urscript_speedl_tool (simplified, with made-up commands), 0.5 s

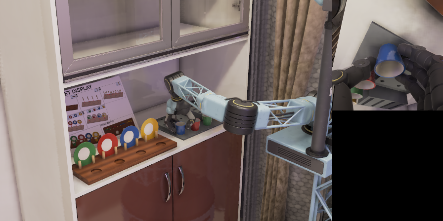R 62 916 2066, 10 94 33, -95 -1 31, 45, tips 0 -32 175, 30 26 177, 0 36 178, -30 26 177. Camera 970, 0 37 93, 100 1 0

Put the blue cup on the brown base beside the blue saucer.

speedl(in_tool([0.039, 0.005, -0.091, 0.00, 0.00, -0.04]), a=5)
rq_move(204)
set_thumb([0.000, -0.010, 0.005])
set_index([0.000, 0.005, 0.002])
set_middle([0.000, 0.006, 0.001])
set_ring([0.000, 0.005, 0.001])
